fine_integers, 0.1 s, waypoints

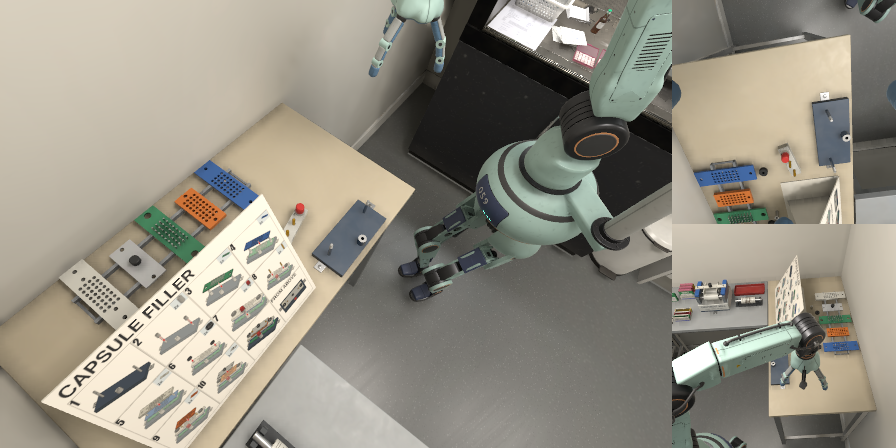R 419 -185 372, 0 0 -100, 0 100 0, 142, tips 0 -82 147, 71 41 147, -71 41 147. Base. Camera 765 391 812, -23 -43 -87, -96 25 13
41858,-18452,37171,-1,31413,12,14210,0,-8182,14668,7073,4076,14674,-7072,4075,14674,0,0,0

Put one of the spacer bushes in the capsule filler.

41938,-18460,37264,0,31413,-1,14210,0,-8180,14669,7070,4075,14675,-7071,4074,14675,-99,3340,-277
